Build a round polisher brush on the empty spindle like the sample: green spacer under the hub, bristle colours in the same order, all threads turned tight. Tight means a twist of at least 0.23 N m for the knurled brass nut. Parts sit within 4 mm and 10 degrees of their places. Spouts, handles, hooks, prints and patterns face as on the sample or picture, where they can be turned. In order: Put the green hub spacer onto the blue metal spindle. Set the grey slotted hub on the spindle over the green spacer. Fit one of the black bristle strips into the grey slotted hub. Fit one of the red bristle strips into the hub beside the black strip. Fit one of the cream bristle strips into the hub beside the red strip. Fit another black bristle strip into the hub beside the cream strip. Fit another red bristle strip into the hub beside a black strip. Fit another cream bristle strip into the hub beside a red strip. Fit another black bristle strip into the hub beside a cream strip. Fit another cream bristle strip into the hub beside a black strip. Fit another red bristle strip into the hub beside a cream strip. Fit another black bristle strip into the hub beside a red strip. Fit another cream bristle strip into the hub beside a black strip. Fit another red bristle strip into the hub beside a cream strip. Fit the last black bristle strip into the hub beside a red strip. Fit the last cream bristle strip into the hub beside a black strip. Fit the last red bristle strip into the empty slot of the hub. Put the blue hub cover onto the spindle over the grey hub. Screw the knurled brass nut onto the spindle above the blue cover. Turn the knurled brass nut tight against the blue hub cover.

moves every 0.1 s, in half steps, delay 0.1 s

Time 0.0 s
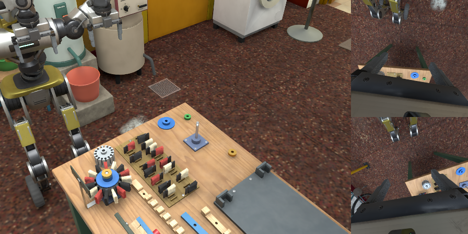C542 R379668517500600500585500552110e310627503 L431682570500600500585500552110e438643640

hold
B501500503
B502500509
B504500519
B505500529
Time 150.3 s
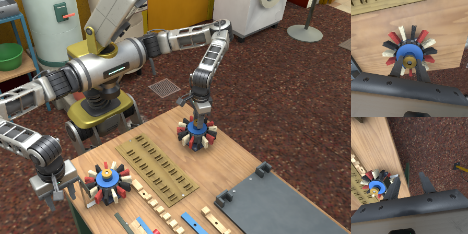C542 R424709391500600500422500438050e365666431 L526727494500600500492500600032e549664562

L498500499500614500500e503508499
L498500499500616500500
L497500501500616500500
L497500501500614500500e501508498
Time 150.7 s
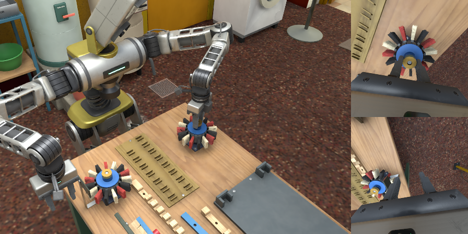C542 R424709391500600500422500438050e365666431 L526727494500600500569500573032e550667562

L497500501500614500500
L497500501500614500500
L499500502500606500500
R500500500 L499500502500568500500e500502500
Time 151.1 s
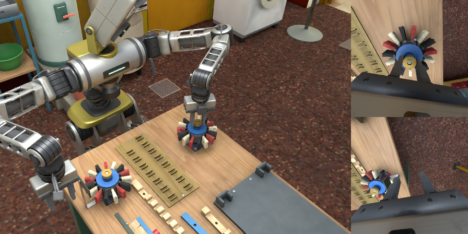C542 R424709391500600500422500438050e365666431 L526727494500600500600500499032e551669562

L500500500500526500500
hold
hold
L500500500500494500510
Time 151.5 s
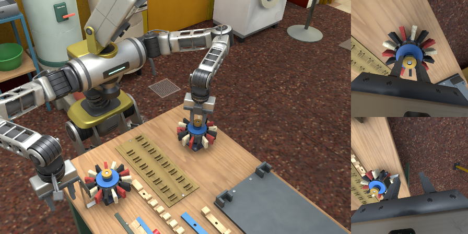C542 R424709391500600500422500438050e365666431 L526727494500600500598500479032e550668562

L500500500500482500500
L500500500500448500500
L500500500500414500500
L500500500500390500500e497488501
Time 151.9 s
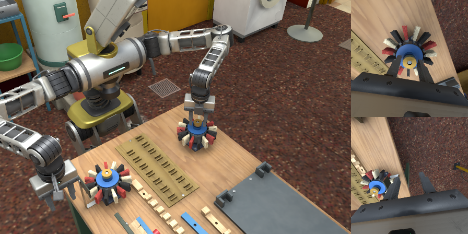C542 R424709391500600500422500438050e365666431 L526727494500600500600500505042e550668562

L500500500500382500500
L500500500500380500500
L500500500500378500500e497488501
L500500500500378500500
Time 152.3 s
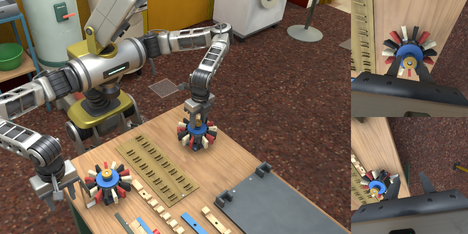C542 R424709391500600500422500438050e365666431 L526727494500600500562500578042e550666562

L500500500500378500500
L500500500500378500500e497486501
L500500500500378500500
L500500500500378500500
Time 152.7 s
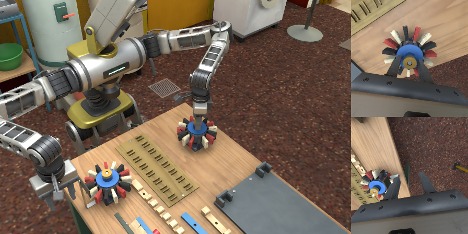C542 R424709391500600500422500438050e365666431 L526727494500600500478500598042e549663562

L500500500500378500500e494484501
L500500500498378499500
L500500500498380499500
L500500500500380500500e496484499
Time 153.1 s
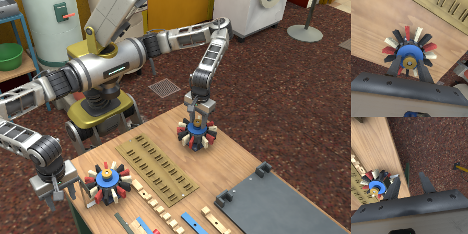C542 R424709391500600500422500438050e365666431 L526727494500600500410500544042e548660562

L500500500500378500500
L500498500500378500500
L499500502500378500500e493484500
L500500500500378500500
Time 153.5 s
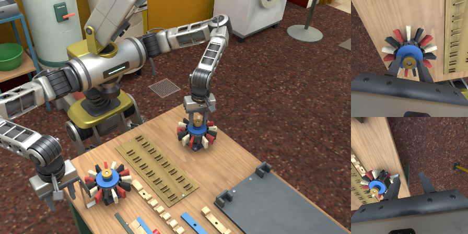C542 R424709391500600500422500438050e365666431 L526727494500600500409500458042e547657562

L498500499500378500500
L500500500500378500500e491478499
L500500500500378500500
L500498500500380500500
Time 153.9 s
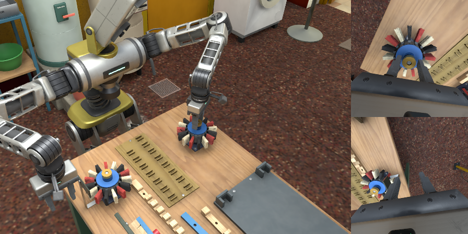C542 R424709391500600500422500438050e365666431 L526727494500600500476500403042e545653561

L500500500500380500500
L500500500500378500500e486474495
L500500500500386500500
L500500500500428500500
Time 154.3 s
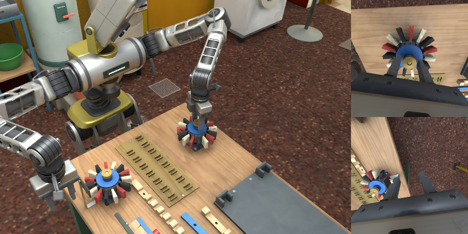C542 R424709391500600500422500438050e365666431 L526727494500600500559500419042e543648560

L500500500500474500487
L500500500500502500500
L500500500500516500500
L500500500500548500495
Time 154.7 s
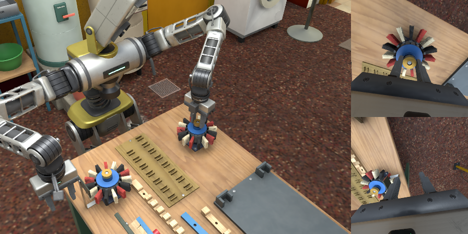C542 R424709391500600500422500438050e365666431 L526727494500600500573500432033e543648560

L500500500500580500500
L500500500500602500500
L500500500500608500500e508516503
L500500500500612500500
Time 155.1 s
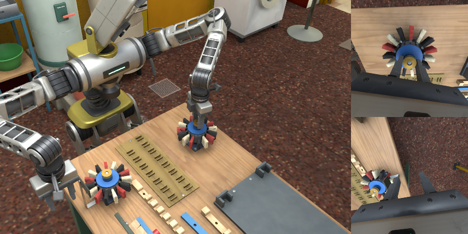C542 R424709391500600500422500438050e365666431 L526727494500600500522500402032e545652561

L500500500500612500500
L500500500500612500500
L501500498500612500500
L501500498500612500500e506512499
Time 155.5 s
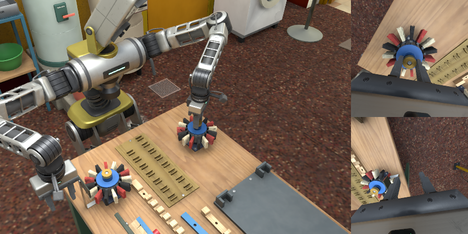C542 R424709391500600500422500438050e365666431 L526727494500600500444500417032e547656562

L501500498500612500500
L499500497500612500500
L499500497500612500500
L499500497500612500500e503510499
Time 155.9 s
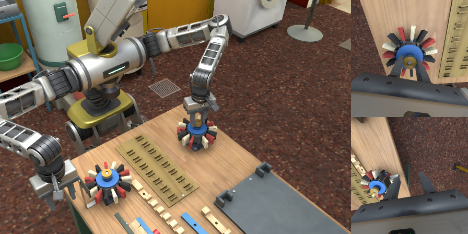C542 R424709391500600500422500438050e365666431 L526727494500600500401500484032e548659562

L498500499500612500500
L498500499500614500500
L498500499500614500500
L498500499500612500500e503508499
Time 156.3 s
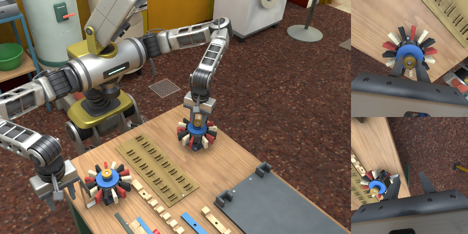C542 R424709391500600500422500438050e365666431 L526727494500600500422500562032e549662562

L498500499500612500500
L498500499500612500500
L498500499500612500500
L498500499500612500500e503510499
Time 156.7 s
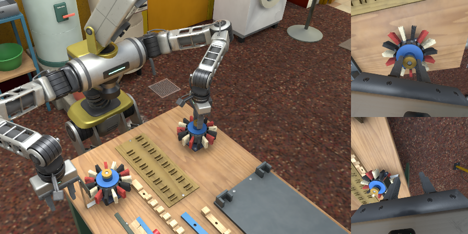C542 R424709391500600500422500438050e365666431 L526727494500600500491500600032e550665562

L498500499500614500500
L498500499500614500500
L498500499500604500500e501506498
L498500499500566500500
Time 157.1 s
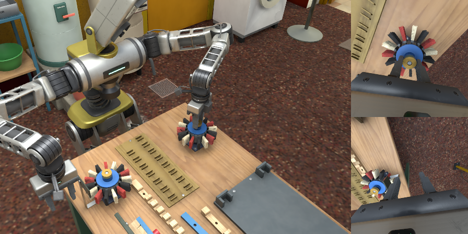C542 R424709391500600500422500438050e365666431 L526727494500600500567500574032e550667562

L498500499500526500500
hold
hold
L498500499500494500510
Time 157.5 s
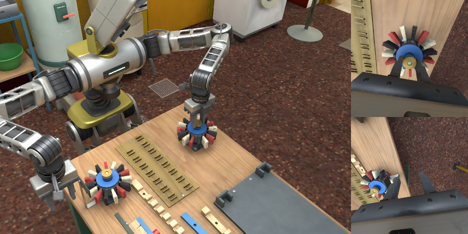C542 R424709391500600500422500438050e365666431 L526727494500600500581500559032e550667562

L498500499500484500500
L500500500500466500500
L502500501500450500500
L502500501500436500500
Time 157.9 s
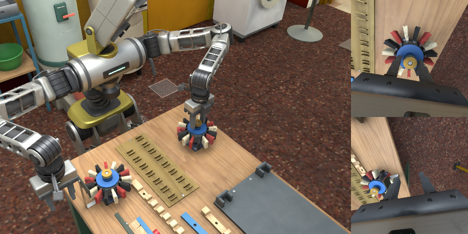C542 R424709391500600500422500438050e365666431 L526727494500600500569500572042e550667562

L500500500500434500500e497488501
L500500500500458500500
L500500500500484500500
hold
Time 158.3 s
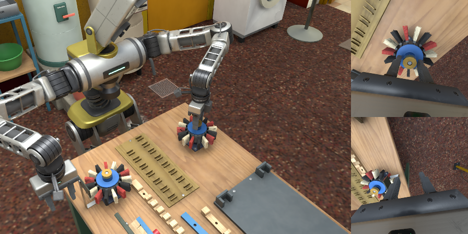C542 R424709391500600500422500438050e365666431 L526727494500600500539500592042e550665562

L500500500
hold
L500500500500502500460
L500500500500502500460
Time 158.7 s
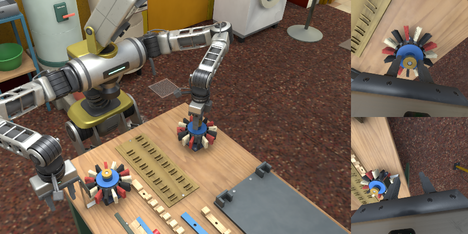C542 R424709391500600500422500438050e365666431 L526727494500600500539500592032e550665562

L498500499500504500468
L498500499500504500500
L500500500500498500500
hold
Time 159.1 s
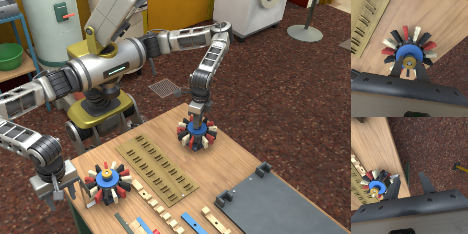C542 R424709391500600500422500438050e365666431 L526727494500600500539500592032e550665562

hold
hold
hold
L500500500500506500500
L500500500500512500500
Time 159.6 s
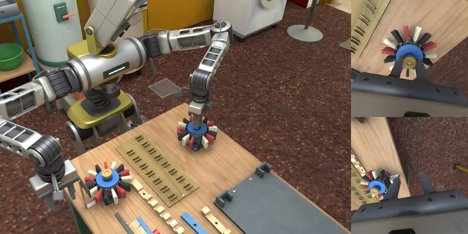C542 R424709391500600500422500438050e365666431 L526727494500600500540500592032e550665562

hold
hold
hold
L500500500500526500500
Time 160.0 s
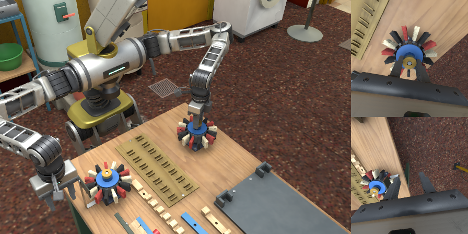C542 R424709391500600500422500438050e365666431 L526727494500600500543500590032e550665562

L500500500500550500500
L500500500500560500500
L500500500500560500500
L500500500500490500500
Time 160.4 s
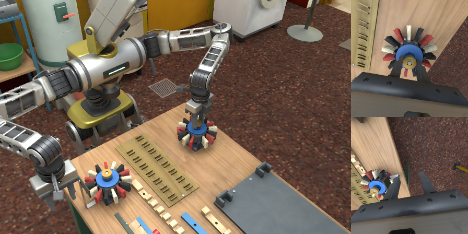C542 R424709391500600500422500438050e365666431 L526727494500600500573500568032e550667562

hold
hold
hold
hold
L500500500500504500500
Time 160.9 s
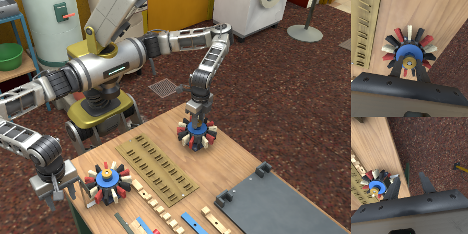C542 R424709391500600500422500438050e365666431 L526727494500600500564500577032e550667562

L500500500500508500500
L500500500500510500500
hold
hold
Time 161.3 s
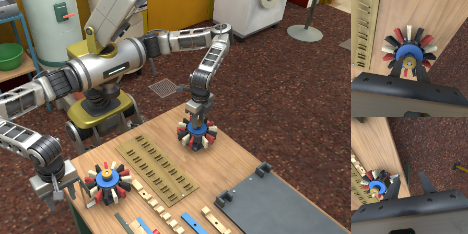C542 R424709391500600500422500438050e365666431 L526727494500600500566500575032e550667562

L500500500500504500513
hold
hold
hold
